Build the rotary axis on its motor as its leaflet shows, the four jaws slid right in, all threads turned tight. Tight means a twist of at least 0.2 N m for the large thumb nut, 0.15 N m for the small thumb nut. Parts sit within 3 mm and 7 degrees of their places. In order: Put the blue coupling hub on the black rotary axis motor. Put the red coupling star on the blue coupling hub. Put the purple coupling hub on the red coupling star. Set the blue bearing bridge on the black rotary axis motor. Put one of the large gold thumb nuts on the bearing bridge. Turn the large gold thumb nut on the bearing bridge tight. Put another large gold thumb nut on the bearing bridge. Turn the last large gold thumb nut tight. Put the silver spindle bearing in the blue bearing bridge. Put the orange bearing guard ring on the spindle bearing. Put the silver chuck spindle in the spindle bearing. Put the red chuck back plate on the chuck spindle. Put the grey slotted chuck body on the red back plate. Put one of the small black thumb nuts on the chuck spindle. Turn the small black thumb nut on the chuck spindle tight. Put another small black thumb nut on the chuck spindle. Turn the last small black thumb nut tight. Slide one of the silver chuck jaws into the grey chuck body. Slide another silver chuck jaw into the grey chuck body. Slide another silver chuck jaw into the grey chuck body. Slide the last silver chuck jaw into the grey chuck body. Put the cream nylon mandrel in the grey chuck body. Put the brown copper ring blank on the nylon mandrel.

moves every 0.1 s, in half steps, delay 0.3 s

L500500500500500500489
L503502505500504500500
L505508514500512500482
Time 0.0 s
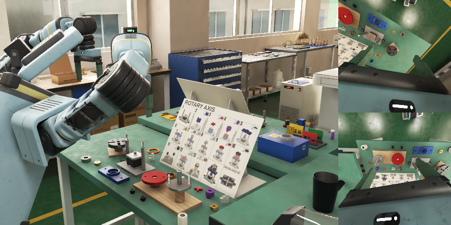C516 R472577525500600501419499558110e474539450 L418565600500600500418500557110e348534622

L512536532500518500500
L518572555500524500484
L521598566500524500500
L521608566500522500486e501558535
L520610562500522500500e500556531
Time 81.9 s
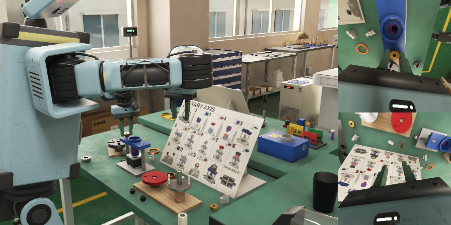C516 R511595565502600500409502542040e518537488 L453624602500600501403500478026e389580642

L500500500500608500500
L500500500500610500500
L500500500500610500500
L500500500500608500500
L500502500500608500500e506472508
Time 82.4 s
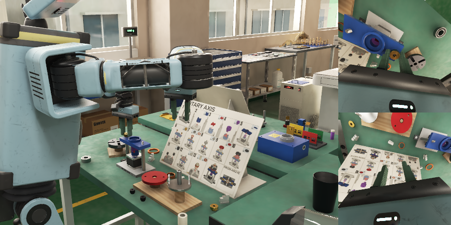C516 R511596565502600500409502542040e518537488 L453624602500600501429499571026e390573645

L499502502500608500500
L499502502500608500500
L499502502500608500500
L499502502500610500500
L499502502500610500500e507476504
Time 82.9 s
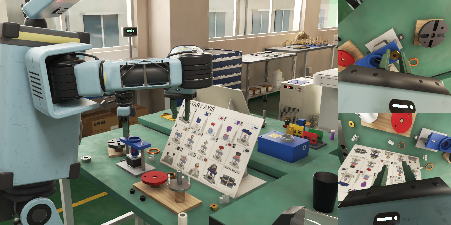C516 R511596565502600500409502542040e518537488 L453624602500600501521499598026e391567647

L499502502500608500500
L499502502500608500500
L499502502502608501500
L499502502502608501500
L499502502500608500500e508478502
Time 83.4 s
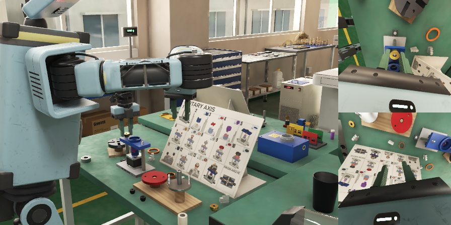C516 R511596565502600500409502542040e518537488 L453624602500600501590500543026e393562648

L499502502500610500500
L499502502500608500500
L499502502500608500500
L499502502500610500500
L498502501500610500500
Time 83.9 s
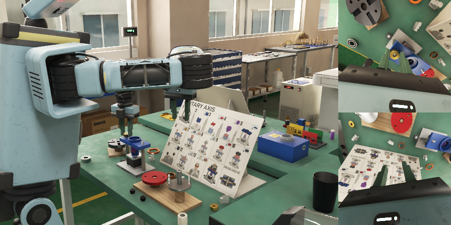C516 R511596565502600500409502542040e518537488 L453624602500600501585501447026e394557649

L498502501500608500500e506480500
L498502501499608502500
L498502501499600502500
L498502501500564500500
L498502501500524500500
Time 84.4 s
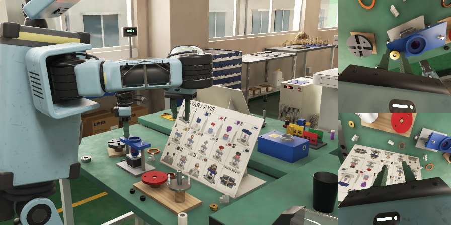C516 R511595565502600500409502542040e518537488 L453624602500600501501501400026e395553649

hold
hold
L500500500500500500500
hold
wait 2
L500500500500500500510
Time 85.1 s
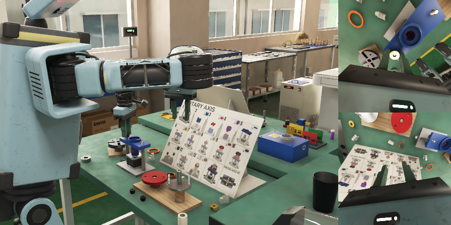C516 R511596565502600500409502542040e518537488 L453624602500600501462501407026e396552649

L500500500500500500507
hold
hold
L500500500500496500500
L500500500500462500500
L498502501500422500500
